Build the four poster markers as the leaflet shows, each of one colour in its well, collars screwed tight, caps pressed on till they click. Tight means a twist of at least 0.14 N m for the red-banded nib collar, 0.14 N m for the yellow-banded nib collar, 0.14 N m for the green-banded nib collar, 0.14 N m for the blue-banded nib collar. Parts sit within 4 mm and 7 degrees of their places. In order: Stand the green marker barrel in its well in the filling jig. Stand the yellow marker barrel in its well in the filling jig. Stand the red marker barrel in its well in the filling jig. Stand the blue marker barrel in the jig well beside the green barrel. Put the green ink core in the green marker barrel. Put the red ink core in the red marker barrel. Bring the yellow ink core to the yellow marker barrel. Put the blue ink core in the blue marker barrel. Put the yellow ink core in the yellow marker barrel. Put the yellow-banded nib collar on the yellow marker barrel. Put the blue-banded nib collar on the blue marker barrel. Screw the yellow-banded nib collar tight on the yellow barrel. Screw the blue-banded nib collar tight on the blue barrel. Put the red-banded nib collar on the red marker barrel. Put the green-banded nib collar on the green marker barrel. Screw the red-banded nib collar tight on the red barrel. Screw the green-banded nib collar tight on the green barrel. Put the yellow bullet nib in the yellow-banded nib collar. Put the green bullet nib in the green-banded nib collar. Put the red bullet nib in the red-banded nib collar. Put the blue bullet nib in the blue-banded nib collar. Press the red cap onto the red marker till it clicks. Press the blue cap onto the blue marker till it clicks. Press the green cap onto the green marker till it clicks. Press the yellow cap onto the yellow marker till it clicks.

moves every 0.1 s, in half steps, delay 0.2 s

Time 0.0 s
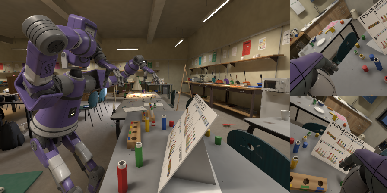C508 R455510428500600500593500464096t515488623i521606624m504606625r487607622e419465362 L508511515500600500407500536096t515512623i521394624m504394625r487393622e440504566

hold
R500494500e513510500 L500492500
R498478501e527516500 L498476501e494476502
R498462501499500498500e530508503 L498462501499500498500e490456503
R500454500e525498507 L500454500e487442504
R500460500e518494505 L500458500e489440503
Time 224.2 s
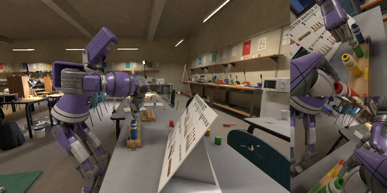C508 R482558433500600501458499591024t515520624i515574626m507543574r490540566e428504382 L481559473500600500429500570024t515480624i515426626m506457574r490460566e477504566

R502500500498396500500i500494500e560492555 L500500500502400500500t500495500i500507500e508514399
R502500500498436498500t500504501i500494500 L500500500502438500500t500495500i500507500
Rt500503501i500493500 Lt500495500i501507500
Rt500504500i500498499 Lt501496499i501505499
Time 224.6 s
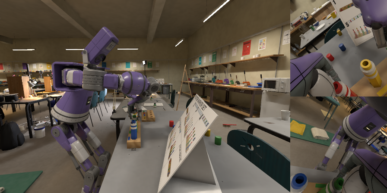C508 R483558433499600502407499537018t515523624i515568626m507543574r490540566e443502394 L481558472500600499400500504017t515476625i515432626m507457574r490460566e480508547

R500502500498508500500t500506498i501492498m500500499 L500500500502508500500t501489497i501511496m500500498r500500497
R500502500498546500500t501513496i502486496m500500497r500500497 L500502500502544500500t502483495i502517494m500500497e500482536
R500502498498586500500t502517495i503481494 L500500500502584500500t501482495m500500497r500500497
R500500498500604500500m500500497r500500497e438502445 L498498502500602500500t501482495i503517495m500500497r500500497e490476597
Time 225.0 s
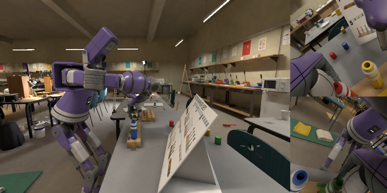C508 R483558433500600500408499540015t514524624i515566626m507543574r490540566e444502395 L481559472500600499400500507015t515475624i515434625m507456573r490460564e480509545

R500500498500610500500t503518496m500500497r500500497 L500500502500608500500m500500497r500500497
R500500498500606500500m500500497 L500500500500604500500m500500497r500500497e483478578
R500500498500602500500m500500497r500500497 L500500500498600500500m500500497r500499497
R500500498502596500500e424490460 L500500502498594500500
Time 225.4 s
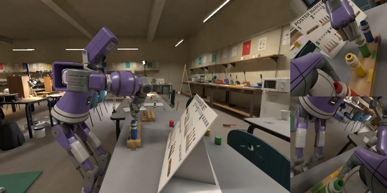C508 R482559433499600499461500592014t514525624i515565625m507543569r490540561e432502385 L481559472500600501431499572014t516474624i515434625m507456569r490460561e479504562

R500500500502588498500t503518495m500500497r500501497 L502498502498584500500m500500497r500499498
R500500500500584498500 L504500499498580502500
R500500498500586500500m500500497r500501498 L504500499500582502500m500499497r500499498
R500500498500584500500 L502498498498582500500e509516470
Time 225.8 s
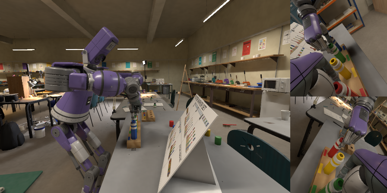C508 R483559433499600499529501596014t514525624i515565625m507544566r490541558e416501376 L481559473501600501491499600014t516474624i515434625m507456565r490458558e476499570

R500500500500584498500 L502498498498584500500
R498500500500582498500m500501499r500501499 L500500498500582500500
R498500500500582498500e489514498 L500500500500580502500
R498500502500588500500e509530503 L500500500500586502500
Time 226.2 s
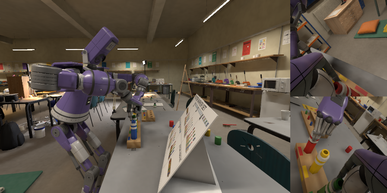C508 R482559432499600499579501562014t515525624i515565625m507544564r490542557e407499373 L481559473501600500549500587014t516474624i515434625m507455563r490458556e478502564

R500500502500594498500 L500500498500594500500
R502500500500602498500 L500500498502600500500e506496402
R502500500500608498500 L500500498502606500500
R502498500498582498500 L500498498502580500500
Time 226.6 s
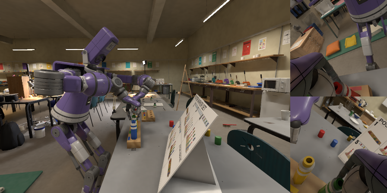C508 R482559433499600500600501499015t515525624i515565625m507544563r490543556e408504373 L481559473500600499592500539014t516474624i515434625m507455563r490458556e480506550

R500498502498536500500 L500498498500536500500
R500498502498510500500
hold
Rt503517495i503483495r500501500 Lt499484496r500499500
